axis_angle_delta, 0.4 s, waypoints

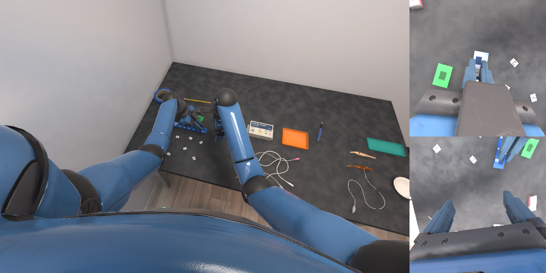R 523 44 131, 5 9 -100, 96 27 7, 94. L 591 139 25, -1 -59 -81, -100 6 -3, 11. Camera 95 13 819, 48 10 -87, 20 -98 0

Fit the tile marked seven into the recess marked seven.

right position: 0.0 0.0 0.0
left position: 0.1 0.4 -0.1; rotation: 0.92 -0.20 0.33 0.1; gripper: 0.0
